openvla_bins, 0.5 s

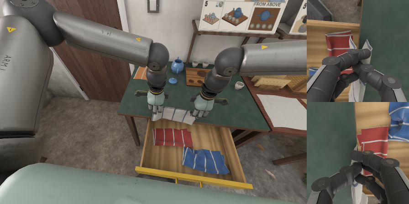R 220 54 571, 2 56 83, -12 82 -55, 0, tips 0 -3 141, 23 -3 142, 0 14 147, -23 0 143. L 13 32 587, 1 56 83, 12 -82 56, 0, tips 0 0 141, 23 10 141, 0 -17 146, -23 -2 144. Base. Camera 1374, 0 -62 -78

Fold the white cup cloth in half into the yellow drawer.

133 153 143 144 128 128 0 128 128 128 128 128 128 128 128 128 128 128 128 133 153 144 146 130 127 0 128 128 128 128 128 128 128 128 128 128 128 128 128 128 128
